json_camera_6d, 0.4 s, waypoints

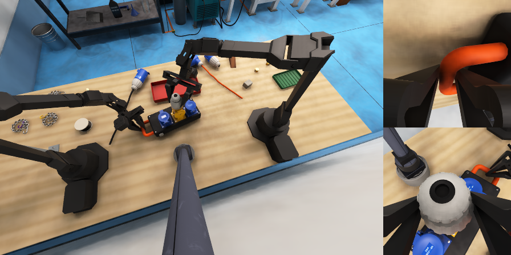R -64 -104 528, -31 83 47, -90 -41 13, 49. L -249 9 654, 46 63 63, 84 -53 -9, 15. Camera 642, 0 -36 -93
{"right": {"position": [-0.064, -0.104, 0.528], "rotation": [-0.306, 0.384, -0.871, -0.901, -0.413, 0.134], "gripper": 0.049}, "left": {"position": [-0.249, 0.009, 0.654], "rotation": [-0.275, -0.571, 0.773, 0.843, -0.530, -0.091], "gripper": 0.015}}

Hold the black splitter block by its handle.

{"right": {"position": [-0.062, -0.104, 0.527], "rotation": [-0.117, 0.444, -0.888, -0.986, -0.162, 0.049], "gripper": 0.039}, "left": {"position": [-0.249, 0.009, 0.654], "rotation": [-0.275, -0.571, 0.773, 0.843, -0.530, -0.092], "gripper": 0.005}}
